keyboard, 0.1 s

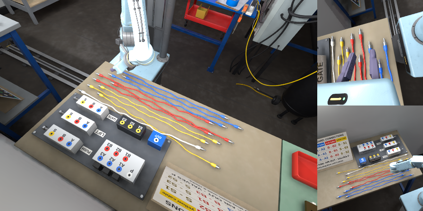R -153 580 627, -70 65 29, 43 6 90, 34. Camera 665, 8 82 56, 100 -9 0

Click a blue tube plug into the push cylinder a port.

> d4 f6 w1 i1 q2
